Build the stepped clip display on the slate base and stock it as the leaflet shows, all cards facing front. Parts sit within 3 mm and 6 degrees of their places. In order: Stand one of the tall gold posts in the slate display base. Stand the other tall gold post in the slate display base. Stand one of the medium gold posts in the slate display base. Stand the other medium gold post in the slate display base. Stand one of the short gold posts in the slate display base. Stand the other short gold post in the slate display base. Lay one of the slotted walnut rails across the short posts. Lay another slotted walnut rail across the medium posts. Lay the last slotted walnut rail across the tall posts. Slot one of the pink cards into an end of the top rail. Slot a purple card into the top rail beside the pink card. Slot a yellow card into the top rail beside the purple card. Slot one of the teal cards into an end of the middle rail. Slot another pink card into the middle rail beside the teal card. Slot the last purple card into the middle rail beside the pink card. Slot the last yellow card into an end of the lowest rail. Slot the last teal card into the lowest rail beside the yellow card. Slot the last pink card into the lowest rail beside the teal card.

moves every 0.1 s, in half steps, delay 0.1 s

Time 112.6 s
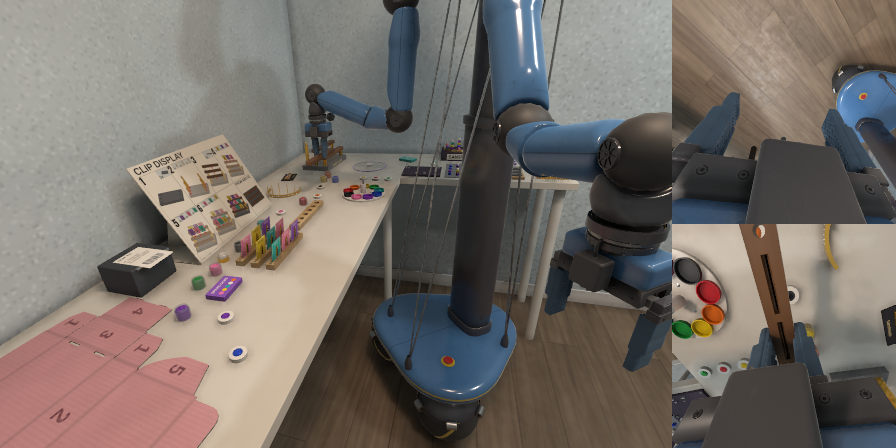C525 R477585594500600499408501539023e549549567 L574583337500600500466500594094e583534416

R486492608
R487494610
R487494610
R486492608
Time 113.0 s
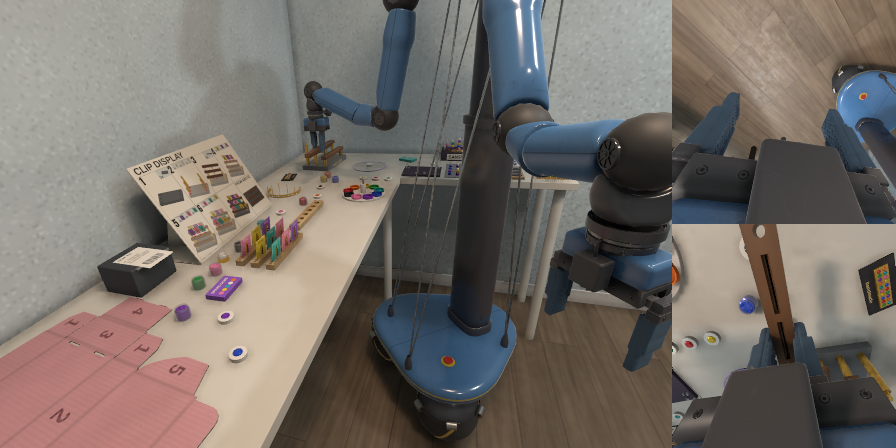C525 R474583618500600499408501539023e539547574 L574583337500600500466500594094e583534416

R486492608
R487492610
R486492608
R486492608
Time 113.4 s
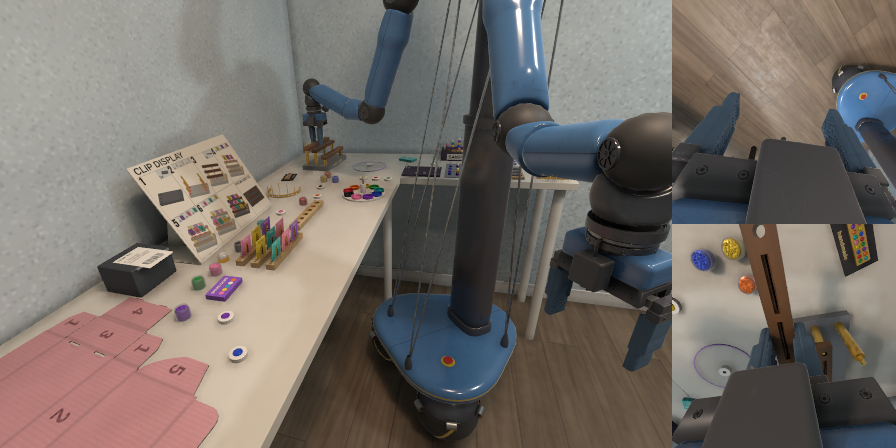C525 R471582642500600499408501539023e528543587 L574583337500600500466500594094e583534416

R488492608
R486492608503502501500
R485492606
R487492604
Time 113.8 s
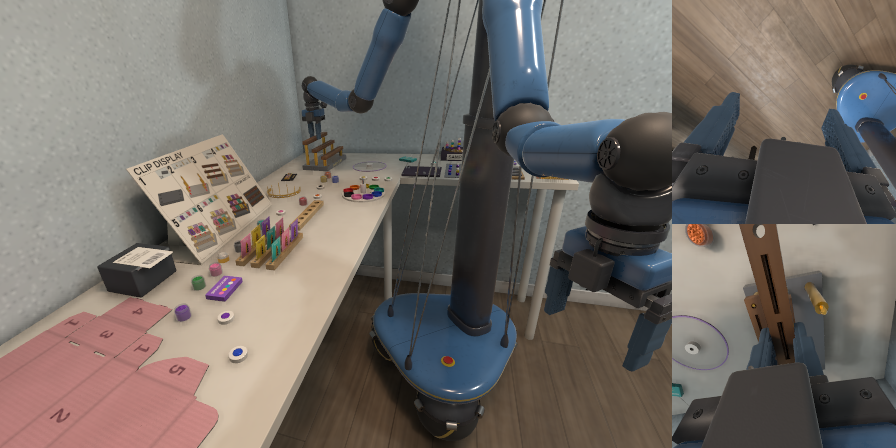C525 R468580665500600500408500540023e519535603 L574583337500600500466500594094e583534416

R489494599
R490502575
R495508547
R498506522
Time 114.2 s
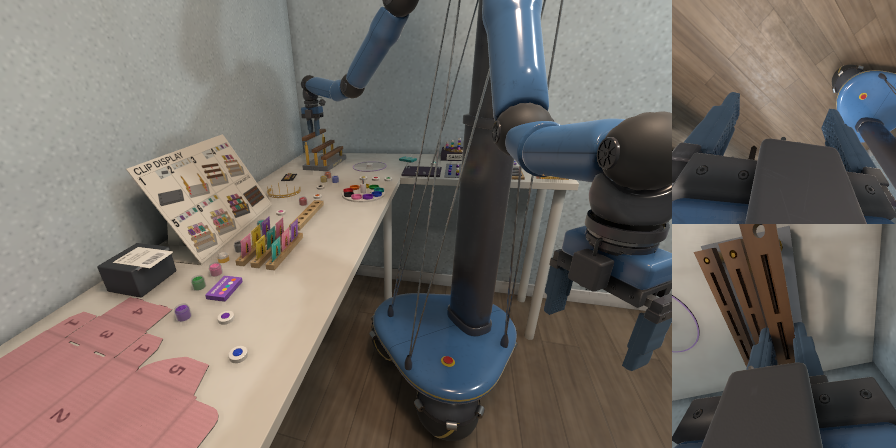C525 R465580684500600500408500540023e513522618 L574583338500600500466500594094e583534416

hold
R499498498500500500500
R499500498
hold
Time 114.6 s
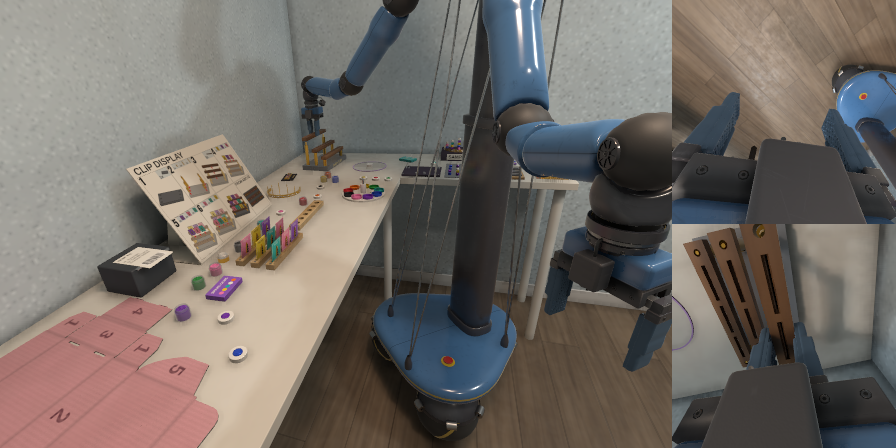C525 R465581685500600500408500540023e512520620 L574583337500600500466500594094e583534416

hold
R500504500
R500508500
R501510502
R501510502
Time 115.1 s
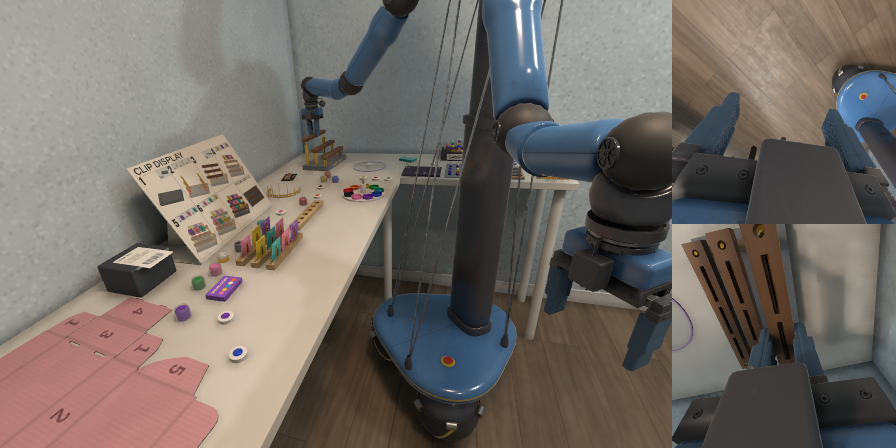C525 R465582685500600500408500540023e512519621 L574583337500600500466500594094e583534416

R500510500
R500510500
R500510500
R500510500
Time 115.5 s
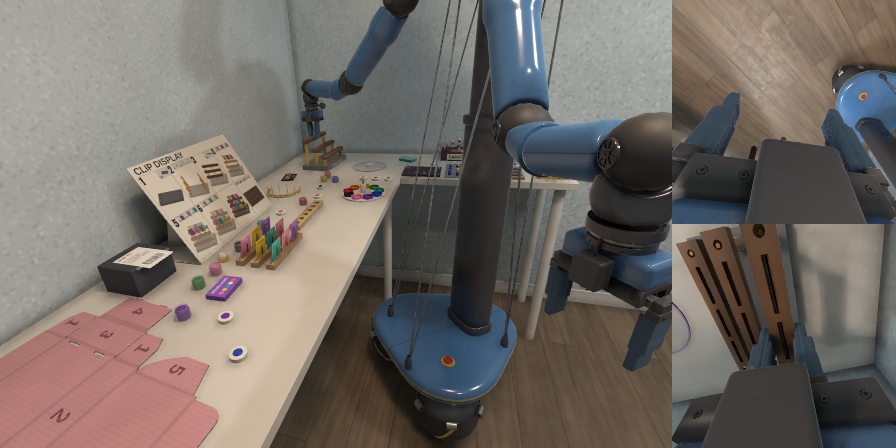C525 R465584686500600500408500540023e512519621 L574583337500600500466500594094e583534416

R500510500
hold
hold
hold
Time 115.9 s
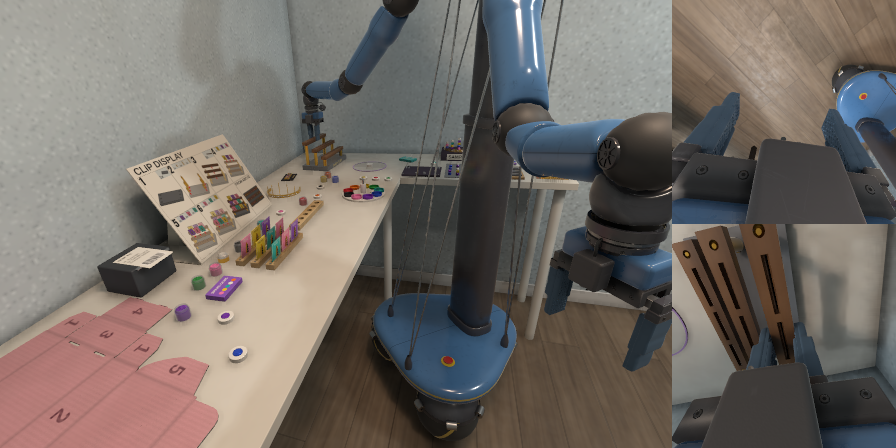C525 R465586686500600500408500540023e511519621 L574583337500600500466500594094e583534416

R500500500500500500513
hold
hold
hold
R500494500
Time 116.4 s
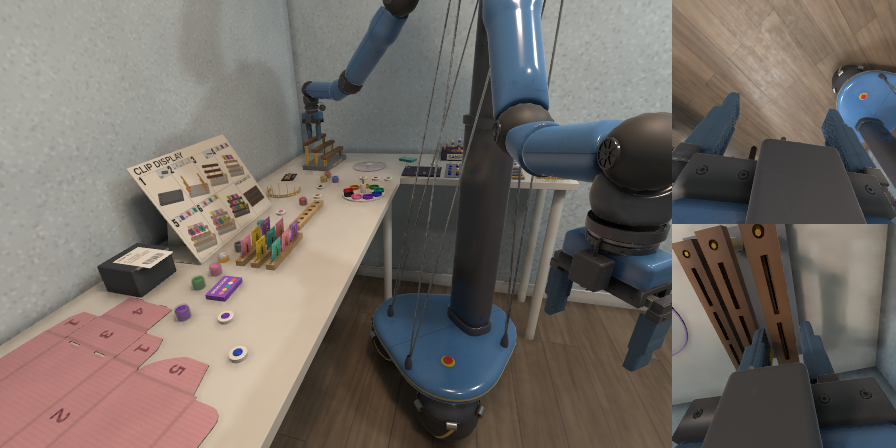C525 R465586686500600500408500540036e511519621 L574583337500600500466500594094e583534416

R501468497
R499448485
R495462448
R493488410
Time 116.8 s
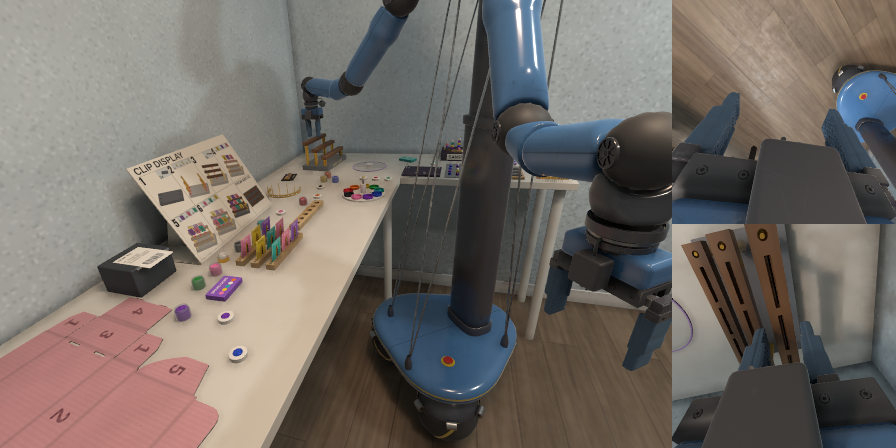C525 R465580684500600500408500540036e512520620 L574583338500600500466500594094e583534416

R492502396498498501500
R491506394
R492508396
R493508398499498498497
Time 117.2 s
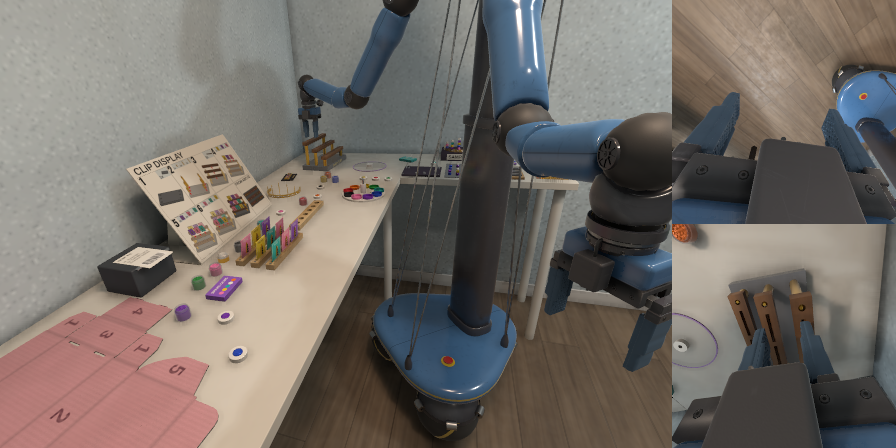C525 R463579663499600500408499539036e516532605 L574583337500600500466500594094e583534416

R493508398
R492508396
R492508396
R491508398498498501500
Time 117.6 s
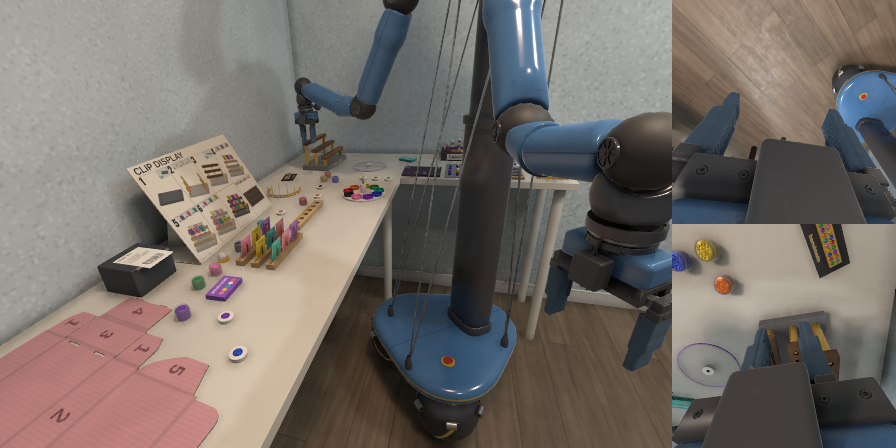C525 R462581641500600500408500538033e521540591 L574583337500600500466500594094e583534416

R491508398
R493506398
R493506398500498500500
R491508398
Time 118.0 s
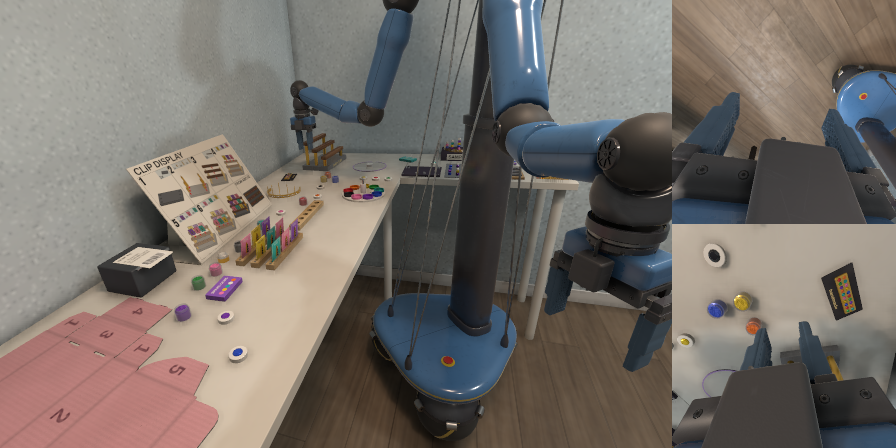C525 R460582618500600500407500538033e527544580 L574583337500600500466500594094e583534416

R491508398
R491506398497498499500
R491506398
R493506398
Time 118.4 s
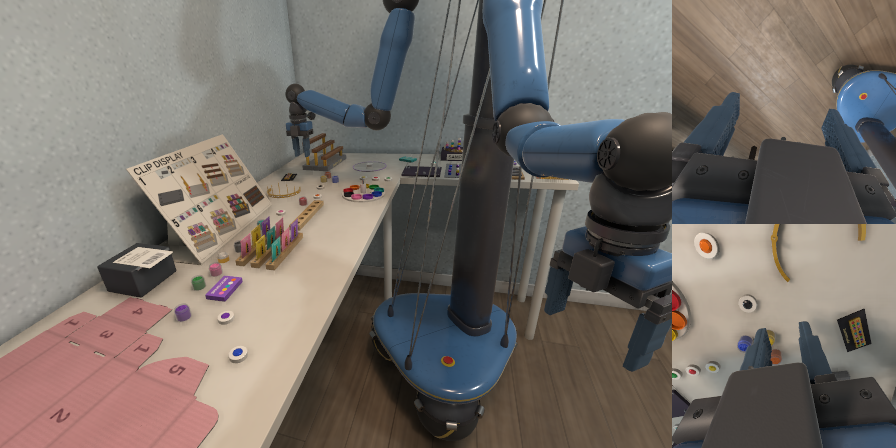C525 R458584595500600500407500536033e532546572 L574583337500600500466500594094e583534416

R493506398
R491506400498498501497
R491508400
R491508398
